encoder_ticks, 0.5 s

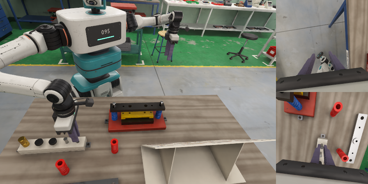R joints 84 71 -89 113 -94 86 -11, 404 -337 76, 0 0 -100, 81 -59 0, 15. L joints 127 102 -108 131 -83 109 -95, 270 420 176, 0 0 -100, 81 -59 0, 60. Torso joints 392. Base. Camera 804 -397 643, -53 54 -66, 67 74 7
3008,2850,1031,3339,984,3032,1923,15,3497,3210,824,3533,1104,3290,963,60,392,0,0,2048

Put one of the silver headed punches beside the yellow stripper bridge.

3106,2788,1083,3333,1073,3149,1982,0,3499,3208,827,3531,1108,3294,963,60,390,0,0,2048
